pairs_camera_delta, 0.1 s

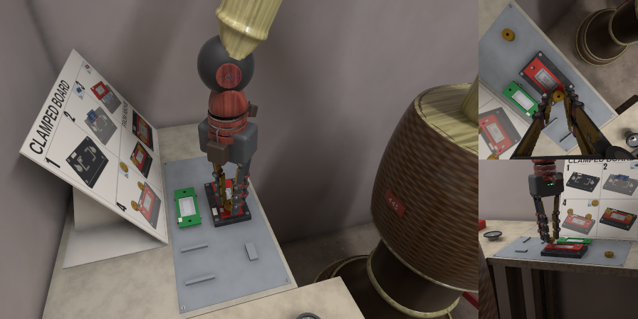R -19 80 591, 0 77 63, 90 28 -34, 24. Camera 492, 0 -78 -63

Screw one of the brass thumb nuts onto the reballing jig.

position x=+0 y=+4 z=+2 grip=-3
